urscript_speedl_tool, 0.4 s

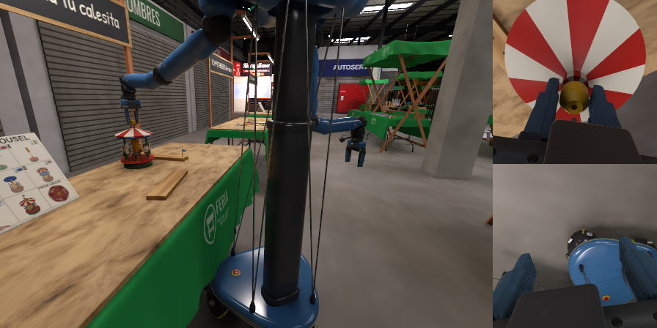R 615 352 1241, 0 100 0, 24 0 -97, 94. L -652 142 1319, 0 100 -1, -80 0 -60, 36. Base. Camera 1168, 0 28 96, 100 -1 0

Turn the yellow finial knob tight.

speedl(in_tool([0.000, 0.000, 0.000, 0.00, 0.00, 0.00]), a=5) # right
rq_move(0) # right
speedl(in_tool([0.000, 0.000, 0.001, 0.00, 0.00, -0.09]), a=5) # left
rq_move(207) # left
set_base([0.000, 0.000, 0.000])
